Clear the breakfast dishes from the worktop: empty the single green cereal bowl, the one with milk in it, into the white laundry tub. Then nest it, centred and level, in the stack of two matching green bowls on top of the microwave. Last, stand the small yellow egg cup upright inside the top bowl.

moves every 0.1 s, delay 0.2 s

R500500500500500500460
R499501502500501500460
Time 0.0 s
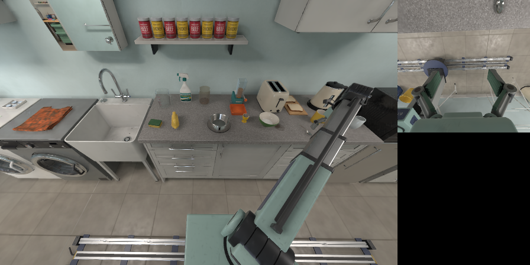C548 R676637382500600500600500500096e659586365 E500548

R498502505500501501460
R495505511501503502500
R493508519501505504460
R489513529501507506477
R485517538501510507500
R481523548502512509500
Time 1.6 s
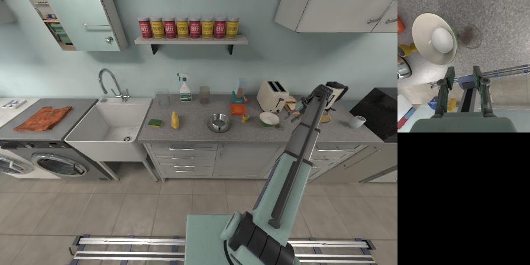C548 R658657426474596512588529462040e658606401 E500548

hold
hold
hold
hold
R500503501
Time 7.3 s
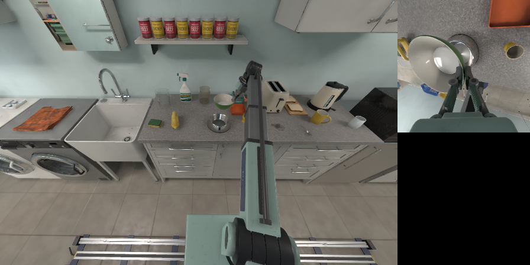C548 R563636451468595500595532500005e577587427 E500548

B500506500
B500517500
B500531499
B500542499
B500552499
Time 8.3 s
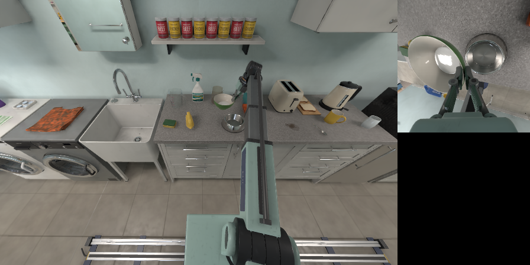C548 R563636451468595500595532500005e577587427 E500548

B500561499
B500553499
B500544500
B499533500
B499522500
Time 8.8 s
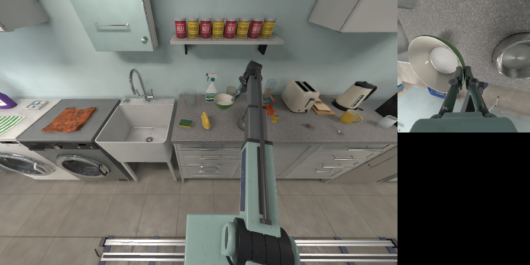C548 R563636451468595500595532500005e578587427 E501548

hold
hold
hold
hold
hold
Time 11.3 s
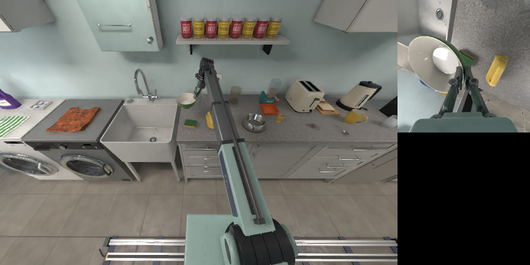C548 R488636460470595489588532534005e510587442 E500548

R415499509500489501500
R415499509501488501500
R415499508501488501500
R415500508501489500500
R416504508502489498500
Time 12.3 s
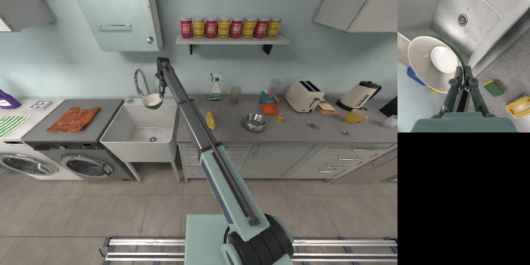C548 R428640466480597487578524559005e454588451 E500548

R484531495515499481500
R488527493516499481500
R489522491516500480500
R488518490516500480500
R486512489515500480500
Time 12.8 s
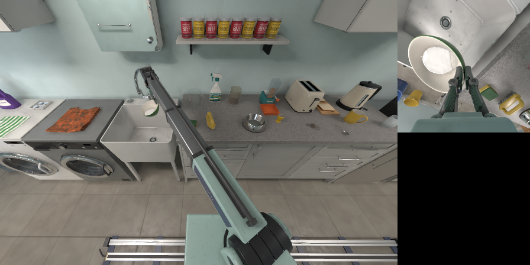C548 R418652464508599509577488563005e427599438 E500548

R485506489515500481500
R484501487515500481500
R483498486515500481500
R482496485515500481500
R481495484515500481500
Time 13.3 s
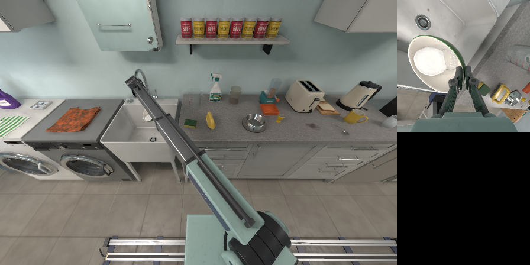C548 R413656460534589529569455556005e409607423 E500548

R479495483515500481500
R479496483515500481500
R477498482515500481500
R477500482515500481500
R476502481515500481500
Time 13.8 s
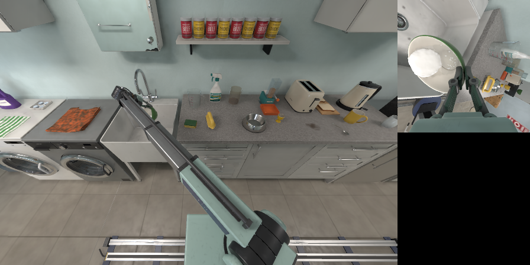C548 R405654453554570546555429544005e392615409 E500548

R476505481515500481500
R475507481516500481500
R476509480516500481500
R475511480516500481500
R476512480515500481500
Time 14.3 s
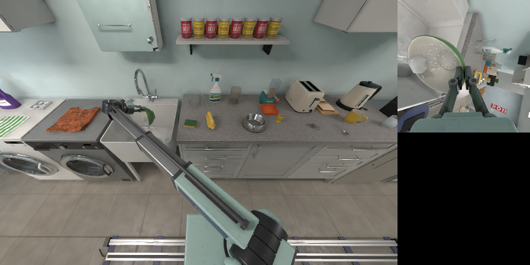C548 R396656446569544558534410527005e376631397 E500548

R477513482513500482500
R481512485511500485500
R486509489509500488500
R491507492506500492500
R495504496504500495500
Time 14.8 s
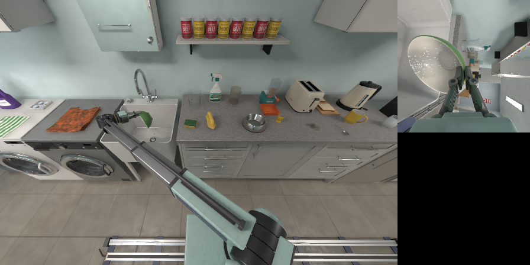C548 R388661440576517563513401511005e365649389 E500548

hold
hold
hold
hold
R502497501499500501500
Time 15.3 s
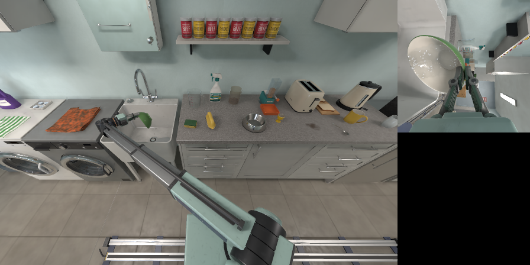C548 R386662439576512564509401508005e363652388 E500548

R504494502498501503500
R509489505496501506500
R513484507493501509500
R519478511490501513500
R523473513487501517500
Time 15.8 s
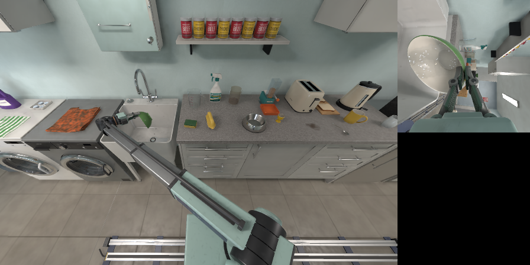C548 R388660440576518562514402512005e365647389 E500548

R527471515486501519500
R528469515485501521500
R529470516485501521500
R529471516484501521500
R530473515484502521500
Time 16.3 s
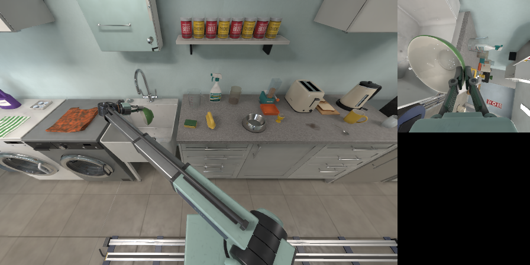C548 R397651445570544556535410527005e375628396 E500548

R532474514485502522500
R537476513485502522500
R541479511485503522500
R547482509486503522500
R551485508486504523500
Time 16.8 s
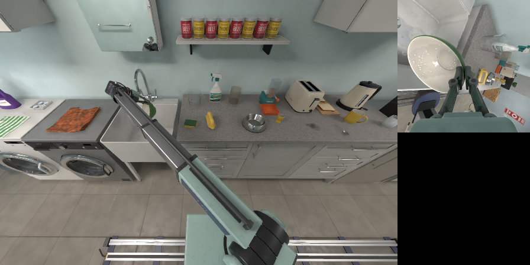C548 R411640451552576540561434544005e398600410 E500548

R556488506486504523500
R560489504486505523500
R564492502487505523500
R568494500487506523500
R573496497488506523500
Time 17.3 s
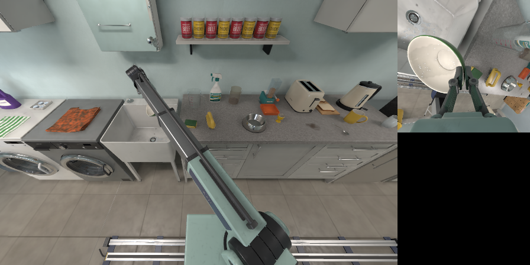C548 R432636454528594522579465550005e430587421 E500548

R577498496488507523500
R582499494488508523500
R586500492489509522500
R589501489489509521500
R590502487490510520500
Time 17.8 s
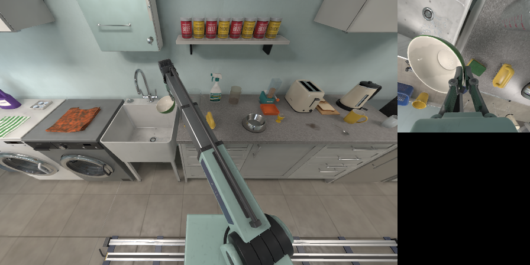C548 R462635452499600504589499545005e472583427 E500548

R591501484491510518500
R591501483493511515500
R591501481494511512500
R591500480496512510500
R591500478497512507500
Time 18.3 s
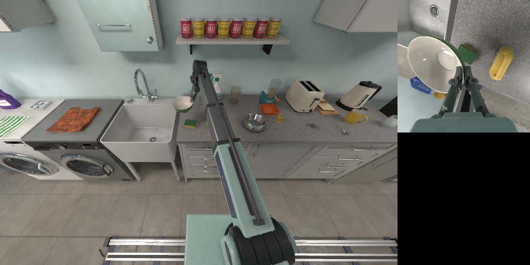C548 R497636447476597495592525531005e515586426 E500548

R591500477498513505500
R590500476499513502500
R590500475499513501500
R590499475500513500500
R590499475500513500500
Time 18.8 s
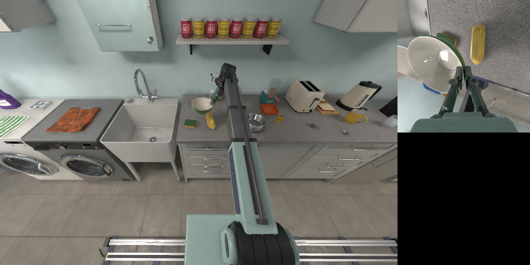C548 R531636439468595497594532515005e549587416 E500548

R588499475500513500500
R583499476500512500500
R572499479500511500500
R559499483500509500500
R543500488500506500500
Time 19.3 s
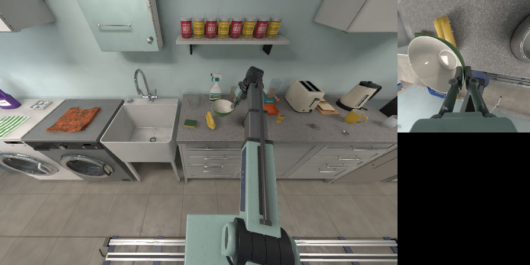C548 R564636430468595503595532499005e577588405 E500548

R530500492500504500500
R517500495
hold
R503499499
hold
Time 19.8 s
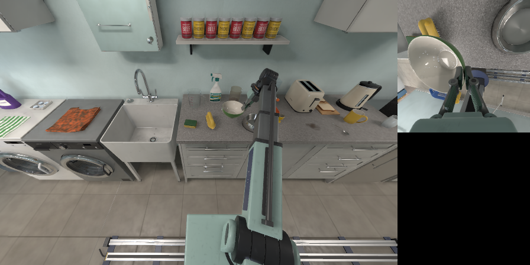C548 R576636427469595504595532493005e587588401 E500548

hold
R500499500500500501500
E498499
E481494
E452485
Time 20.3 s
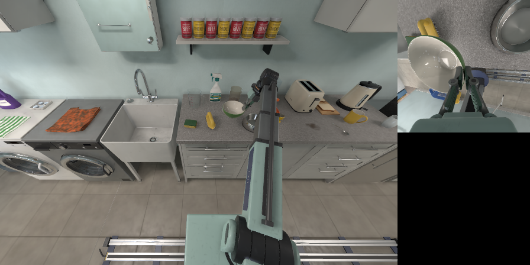C548 R577636427469595504595532493005e588588401 E500548

E417474
E390466
E379462
E388465
E416473
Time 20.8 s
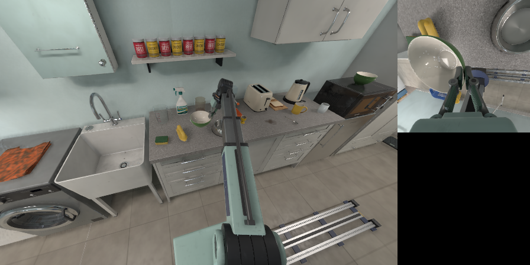C541 R494638439469595492590532531005e514590419 E477541

hold
hold
hold
hold
hold
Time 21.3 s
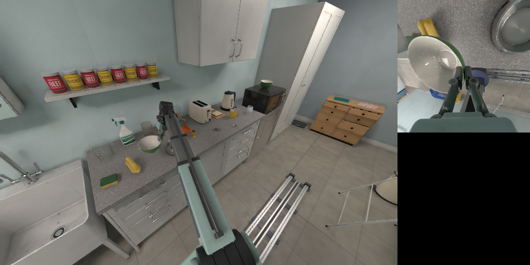C536 R434641427473595483577532555005e459592414 E461535

hold
hold
B500499500
B500496500
B500492500
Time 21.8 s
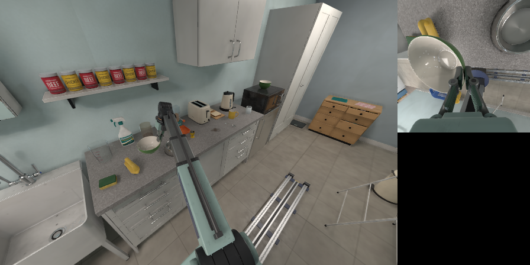C535 R434641426473595483577532555005e459592414 E461535

B501488500
B501484500
B500480500
B499475500
B500471500
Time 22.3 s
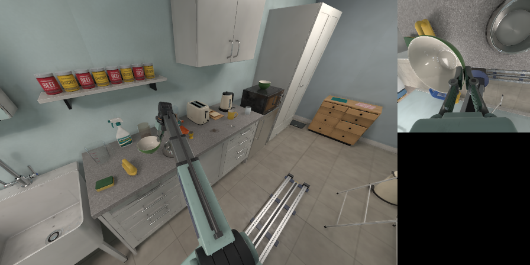C535 R434641426473595483577532555005e459592414 E461535

B501467499
B500464499
B500460500
B501456500
B500452500
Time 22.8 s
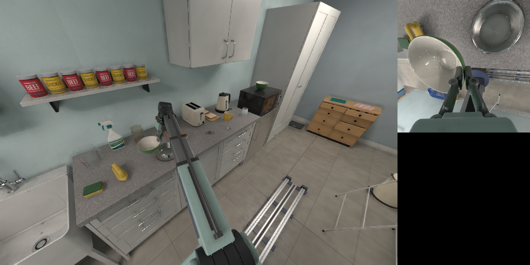C535 R434641426473595483577532555005e457592412 E461535

B500449499
B501446499
B501443499
B500440500
B500437500
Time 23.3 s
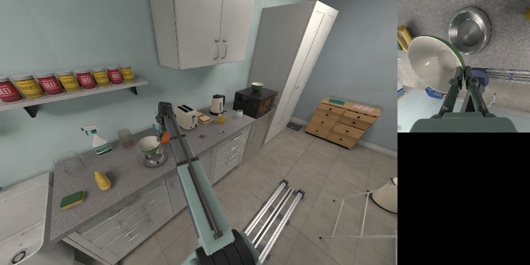C535 R434641426473595483577532555005e459592413 E461535

B501435500
B501432499
B500430499
B500428499
B501426499
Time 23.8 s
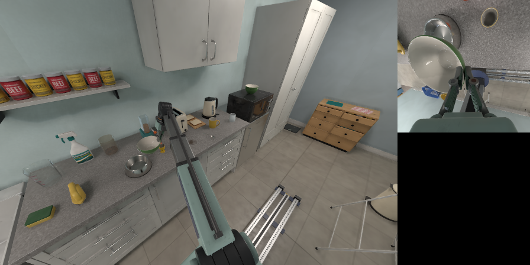C535 R434641426473595483577532555005e459592414 E461535

B501425500
B501424500
B501422499
B501421499
B501421499
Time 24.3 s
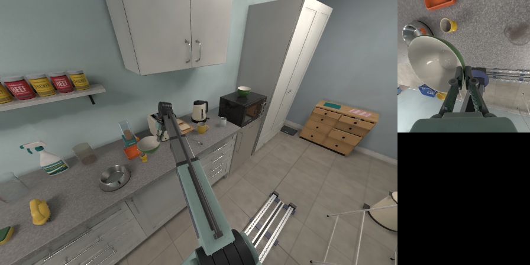C535 R434640426473595483577532555005e459592414 E461535

B501421499
B501420499
B501420500
B501420500
B502421499
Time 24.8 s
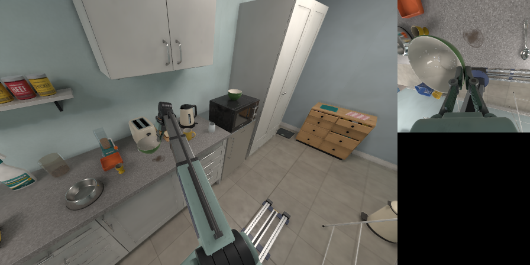C535 R434641426473595483577532555005e459592413 E461535

B502422499
B501423499
B501424500
B501425499
B501427499
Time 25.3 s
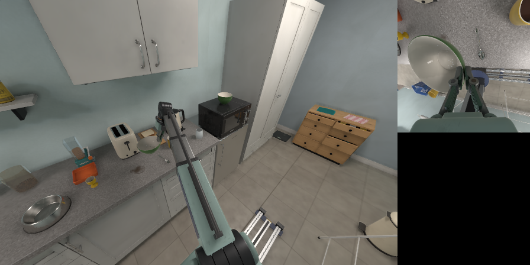C535 R434640426473595483577532555005e459592414 E461535

B502429499
B502431500
B501434500
B501436500
B501439499
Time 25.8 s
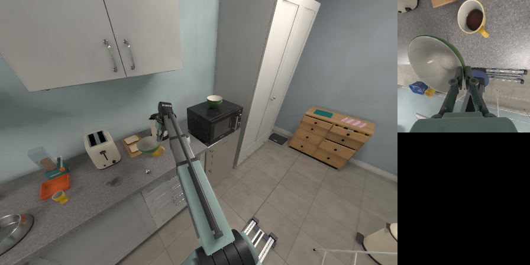C535 R434641426473595483577532555005e459592413 E461535

B501441499
B501444499
B501447500
B501451500
B501455500
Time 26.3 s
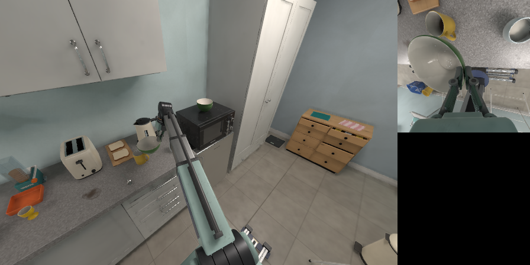C535 R434641426473595483577532555005e459592413 E461535

B501458499
B501462499
B501465500
B501469500
B501473500
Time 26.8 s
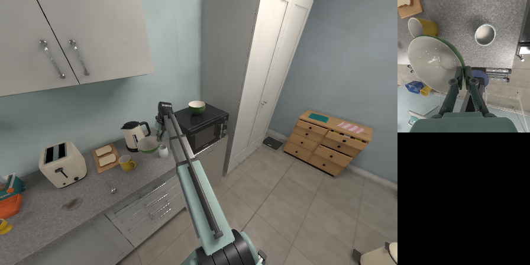C535 R434641426473595483577532555005e459592413 E461535

B500478500
B500482500
B501486500
B500490500
B500495500
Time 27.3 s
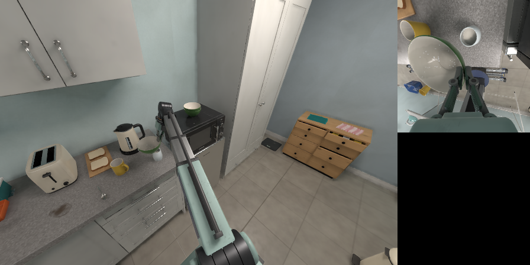C535 R434640426473595483577532555005e459592413 E461535

hold
hold
hold
hold
hold
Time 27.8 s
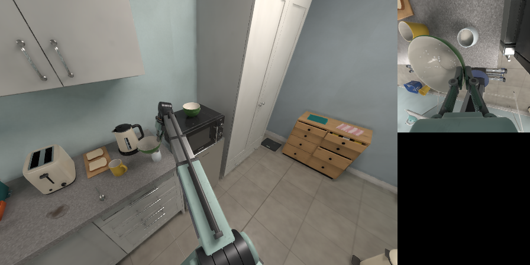C535 R434641426473595483577532555005e459592414 E461535

R502496502500501500500
R505490504500502500500
R509481509499504501500
R514471514499506501500
R521459520499509501500
